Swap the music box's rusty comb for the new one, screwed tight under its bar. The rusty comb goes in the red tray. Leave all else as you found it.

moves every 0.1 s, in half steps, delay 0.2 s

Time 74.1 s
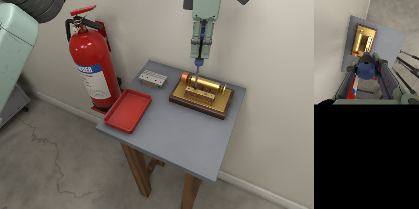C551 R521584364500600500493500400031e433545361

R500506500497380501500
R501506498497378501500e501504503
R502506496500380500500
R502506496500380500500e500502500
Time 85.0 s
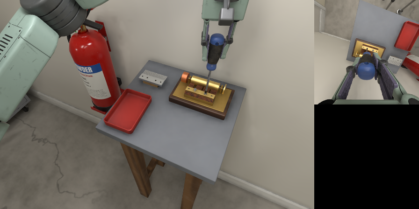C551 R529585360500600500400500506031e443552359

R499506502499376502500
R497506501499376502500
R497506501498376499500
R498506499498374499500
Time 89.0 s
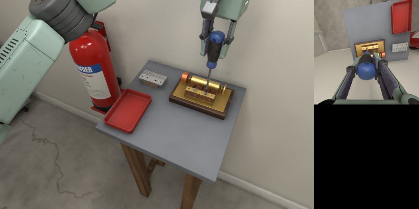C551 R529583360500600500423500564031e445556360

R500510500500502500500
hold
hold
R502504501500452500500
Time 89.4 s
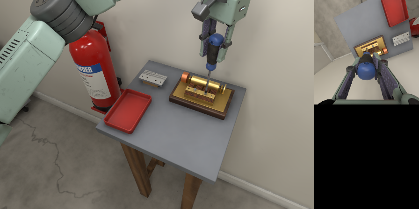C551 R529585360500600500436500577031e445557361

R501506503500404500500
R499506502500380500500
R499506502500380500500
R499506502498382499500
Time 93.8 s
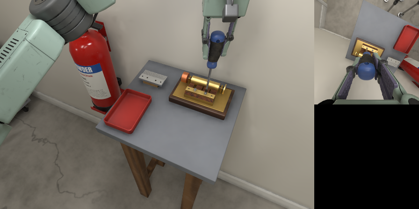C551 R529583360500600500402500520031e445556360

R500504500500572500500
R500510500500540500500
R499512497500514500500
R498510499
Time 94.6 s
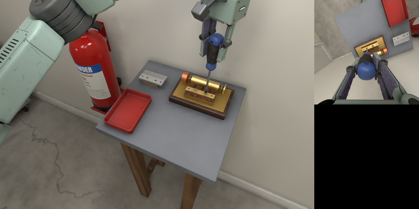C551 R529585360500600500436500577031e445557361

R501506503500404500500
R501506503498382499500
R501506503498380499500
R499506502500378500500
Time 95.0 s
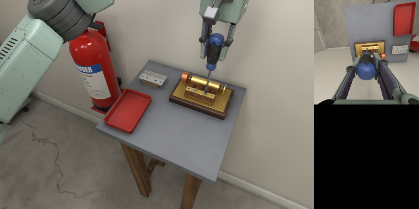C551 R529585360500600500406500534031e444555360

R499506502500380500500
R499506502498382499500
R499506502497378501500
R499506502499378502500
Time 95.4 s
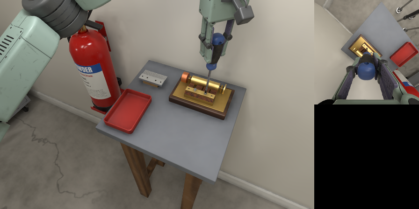C551 R529585360500600500408500461031e443553360

R498506499499380502500
R498506499500380500500
R498506499500378500500
R498506499499380502500
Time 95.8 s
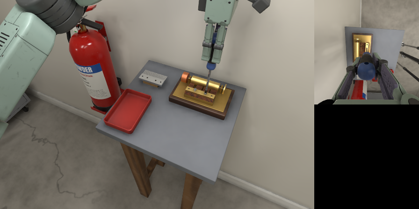C551 R528585360501600500480500402031e442549359

R498506499497378501500
R500506500497378501500
R501506498499382502500
R501506498499378502500e501498498
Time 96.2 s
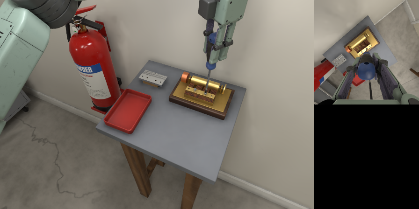C551 R528585360501600500552500415031e441547358

R501506498500380500500
R501506498500380500500e498506504
R501506498500378500500
R503506499499378502500e502498496
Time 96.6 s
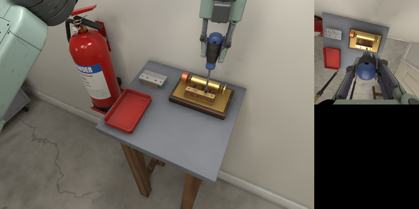C551 R528585360500600500600500494031e440545357

R502504501497388501500e504508502
R500496500500428500500
R500490500500478500500
R500488500500542500500
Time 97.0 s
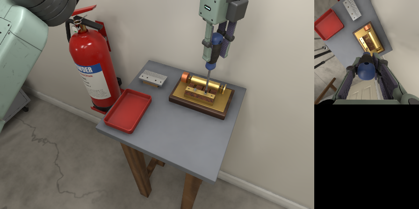C551 R529584359500600500579500562031e441545357

R500494500500594500500
R499498502500618500500e506524512
R499500502500624500500
R497500501500624500500
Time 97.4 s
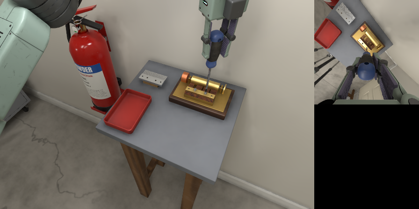C551 R529583359500600500597500524031e441546357

R499500502500624500500e501508503
R499500502500624500500
R499500502500624500500
R502500501500624500500
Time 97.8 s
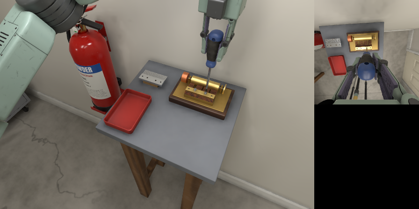C551 R528583360500600500580500439031e442550359

R502498501500622500500
R502500501500626500500
R502500501501624498500
R502500501500624500500
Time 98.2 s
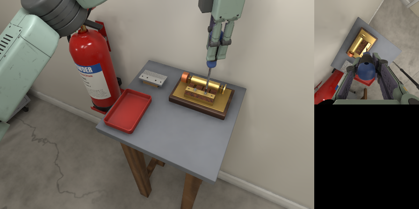C551 R528583360500600500491500400031e444553360

R502500501500622500500
R503500499500622500500
R501500498500622500500
R501500498500626500500e499494497
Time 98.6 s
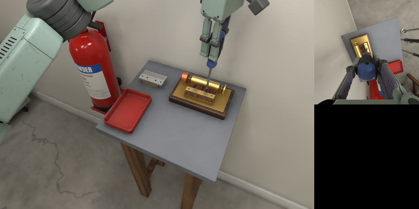C551 R529583360500600500424500436031e445555360

R501500498500622500500
R501498498501622498500
R501500498500620500500
R500502500500598500500
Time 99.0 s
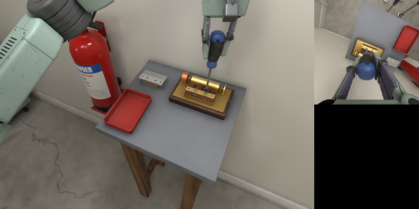C551 R529583360500600500405500531031e445555360

R501502498500572500500
R500508500500540500500
R500514500500516500500e492498503
hold
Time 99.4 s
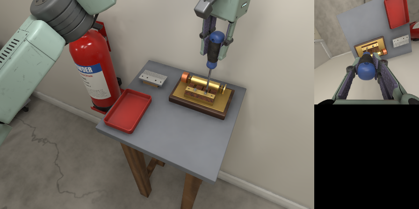C551 R529584360500600500435500576031e446557360

R500504500
hold
hold
R500504500500452500500
R499506502500404500500
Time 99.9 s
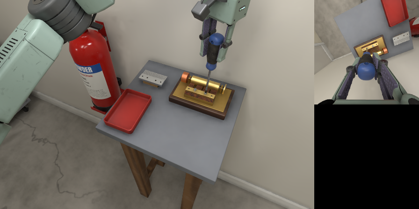C551 R529585360500600500436500577031e445556360

R501506503500380500500
R501506503497380501500
R499506502499380502500
R499506502500380500500
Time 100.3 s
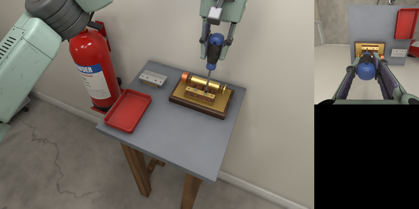C551 R529585360500600500403500523031e444554360

R499506502500380500500
R499506502500380500500
R499506502500378500500
R497506501500376500500
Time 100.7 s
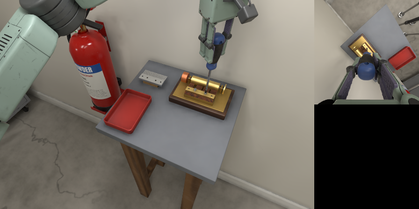C551 R529585360500600500413500451031e443552360

R498506499498378499500
R498506499500380500500
R500506500499380502500
R500506500497380501500
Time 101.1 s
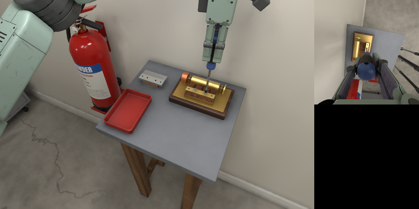C551 R528585360501600500491500400031e441547358

R499506497500378500500
R499506497500380500500e497498501
R501506498500380500500
R503506499497378501500e502506501
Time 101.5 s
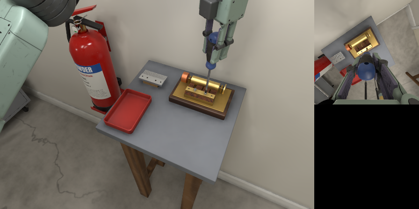C551 R528585360500600500561500421031e440545357

R501506498498380499500e503508504
R501506498500378500500
R503506499500378500500e502502501
R503504499500388500500
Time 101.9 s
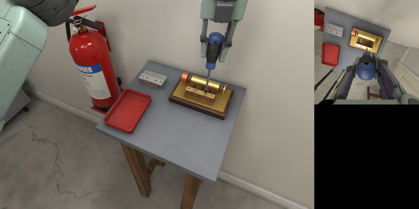C551 R528584360500600500600500494031e441545357

R502498501500426500500e503500499
R500490500498478499500
R499488502500542500500
R499492502500594500500
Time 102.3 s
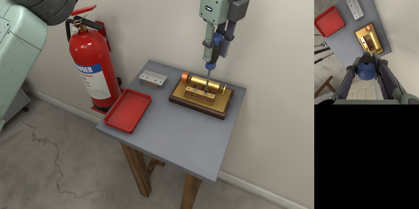C551 R529584359500600500578500563031e441545357

R499498502500620500500
R499500502500622500500
R499500502500622500500
R500500500500622500500
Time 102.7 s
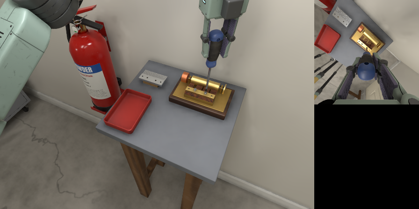C551 R528583360500600500600500501031e442548358

R500500500500624500500
R500500500500626500500
R502500501500626500500
R501500503501622498500
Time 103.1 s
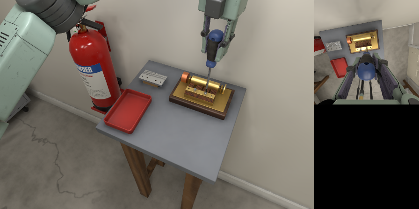C551 R528583360500600500573500431031e443550359

R502500501500624500500
R502500501500624500500
R503500499500624500500
R502498501500626500500
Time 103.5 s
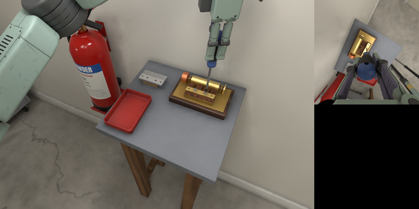C551 R529583360500600500481500402031e444554360

R500498500500624500500
R500500500500626500500
R501500498500624500500
R501500498500622500500e499490497
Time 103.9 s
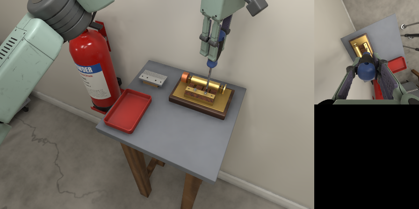C551 R529583360500600500411500455031e445556360

R501500498500622500500
R501498498500620500500
R501502498500600500500
R500504500500572500500
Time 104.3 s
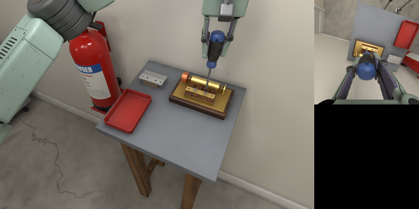C551 R529583360500600500409500541031e445555360

R500508500500540500500
R500514500500514500500
hold
hold
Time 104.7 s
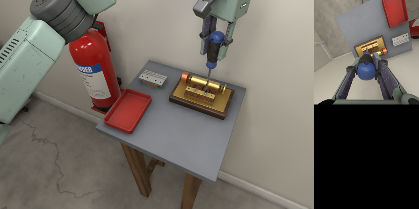C551 R529584360500600500435500576031e446556360

hold
R499506502500452500500
R499506502500404500500
R501506503500382500500
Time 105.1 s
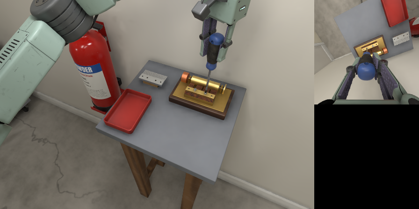C551 R529585360500600500436500577031e445557361

R501506503499382502500
R499506502499378502500
R499506502500380500500
R499506502498378499500
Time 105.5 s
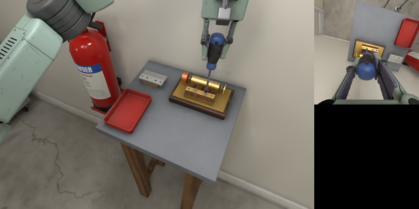C551 R529584360500600500401500513031e444555360

R499506502498378499500
R499506502500380500500
R498506499500378500500
R498506499500378500500
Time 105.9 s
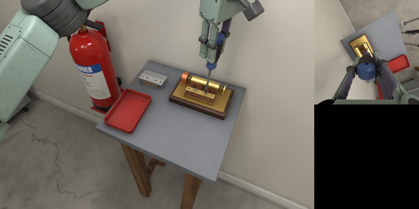C551 R529584360500600500433500426031e443552360

R498506499499378502500
R500506500497380501500
R500506500497378501500
R498506499500380500500
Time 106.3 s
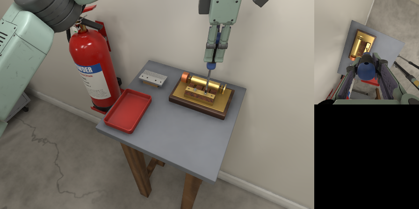C551 R528584360500600500501500400031e442549359

R499506497500382500500
R501506498500380500500e497492496
R501506498497378501500e502502501
R503506499497378501500
